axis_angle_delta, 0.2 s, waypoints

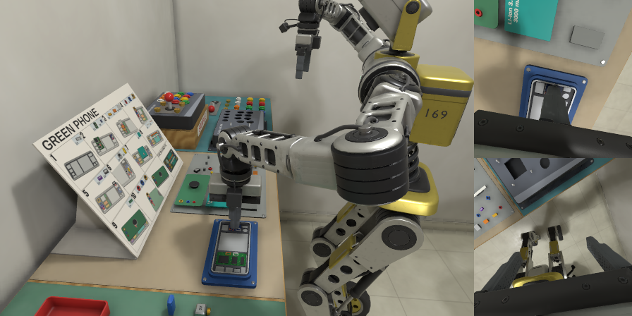R 299 -165 272, 0 0 -100, 0 -100 0, 110. L 323 373 25, 0 0 -100, -95 -30 0, 0. Base. Camera 118 894 496, 32 -82 -47, -93 -37 2

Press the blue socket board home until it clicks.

right position: 0.0 0.0 0.0
left position: -0.1 0.0 -0.9
base: 0.0 0.0 0.0
